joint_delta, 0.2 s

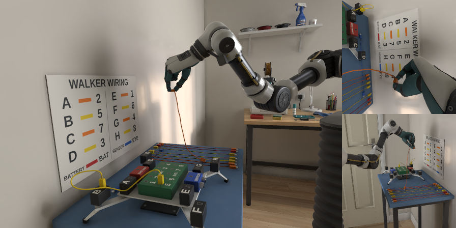R joints 69 10 68 -32 -91 -15, 631 -452 299, -15 -60 -79, 95 -30 5, 1, tips 15 36 125, 16 59 126, 7 45 64, -10 42 57, -21 41 52. Torso joints 279. Base. Camera 1074 112 324, -60 -78 -16, -79 61 -4

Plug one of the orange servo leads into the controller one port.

R517487456501515555499t502512496i502489497m499500500r500500500l500500500 B500500500
